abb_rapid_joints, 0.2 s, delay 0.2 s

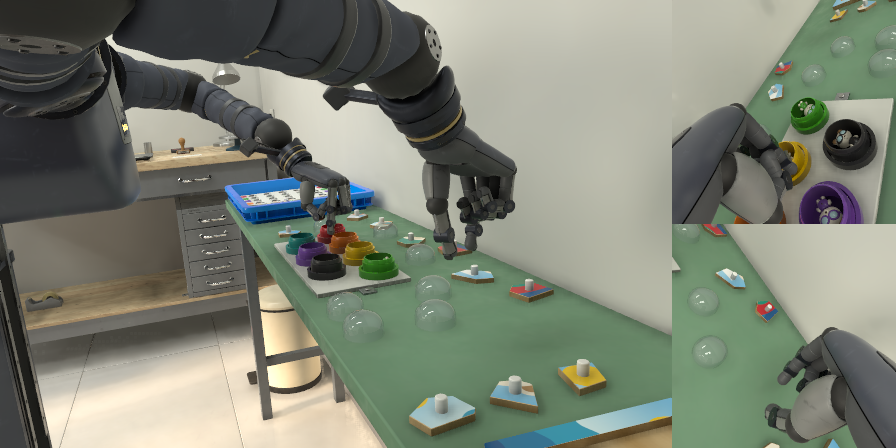R joints 107 82 -115 122 75 -47 21, 470 -310 137, 0 0 -100, 91 42 0, 12, tips 15 28 124, 15 66 125, 7 44 74, -10 41 66, -21 39 60. L joints 84 61 -110 124 55 -23 33, 444 114 71, 3 -24 -97, -65 73 -21, 0, tips 21 -44 80, 18 -47 124, 6 -43 74, -10 -40 66, -22 -39 60. Torso joints 666. Base. Camera 179 -829 301, 27 94 -22, 95 -30 -8
T_ROB_R: MoveAbsJ [107.2,81.8,-115.1,122.2,75.3,-46.8,20.6], vmax, fine, tool0;
T_ROB_R: g_MoveTo 12.2;
T_ROB_R: Set_thumb [14.9,27.6,124.2];
T_ROB_R: Set_index [15.0,65.9,125.5];
T_ROB_R: Set_middle [6.7,43.7,74.3];
T_ROB_R: Set_ring [-10.0,40.6,66.3];
T_ROB_R: Set_little [-21.1,38.9,59.7];
T_ROB_L: MoveAbsJ [84.4,61.3,-109.9,123.8,54.8,-23.2,33.3], vmax, fine, tool0;
T_ROB_L: g_MoveTo 0.0;
T_ROB_L: Set_thumb [21.2,-44.2,80.2];
T_ROB_L: Set_index [17.6,-47.5,124.5];
T_ROB_L: Set_middle [6.0,-43.5,74.2];
T_ROB_L: Set_ring [-9.6,-40.3,66.2];
T_ROB_L: Set_little [-22.4,-38.6,59.9];
Set_torso [665.6];
Set_base [0.0,0.0,0.0];

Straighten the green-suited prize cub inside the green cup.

T_ROB_R: MoveAbsJ [107.2,81.8,-115.1,122.3,75.2,-46.8,20.7], vmax, fine, tool0;
T_ROB_R: g_MoveTo 12.7;
T_ROB_R: Set_thumb [15.2,27.9,124.6];
T_ROB_R: Set_index [15.0,66.0,125.4];
T_ROB_R: Set_middle [6.6,43.7,74.5];
T_ROB_R: Set_ring [-10.1,40.7,66.5];
T_ROB_R: Set_little [-20.8,38.8,59.6];
T_ROB_L: MoveAbsJ [80.8,51.2,-107.7,123.4,50.7,-25.2,35.7], vmax, fine, tool0;
T_ROB_L: Set_thumb [21.6,-43.8,80.7];
T_ROB_L: Set_index [17.4,-48.4,125.0];
T_ROB_L: Set_middle [6.0,-43.3,74.4];
T_ROB_L: Set_ring [-9.6,-40.3,66.1];
T_ROB_L: Set_little [-22.1,-38.6,60.1];
